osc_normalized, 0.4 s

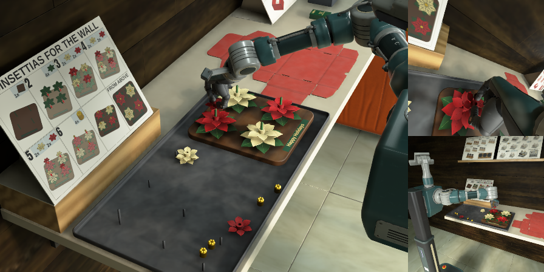R 618 -360 96, 0 -1 -100, 86 -51 0, 5, tips 18 32 107, 18 59 108, 7 45 62, -10 42 56, -22 42 51. Base. Camera 32 806 955, 38 -71 -60, -88 -47 -1

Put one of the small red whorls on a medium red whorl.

[-0.003, 0.008, -0.059, 0.001, 0.001, -0.028, 1.00, 0.000, 0.000, 0.000, 0.000, 0.000, 0.000, 0.000, 0.000, 0.000, 0.000, 0.000, 0.000, 0.000, 0.000, 0.000, 0.000, 0.000, 0.000]
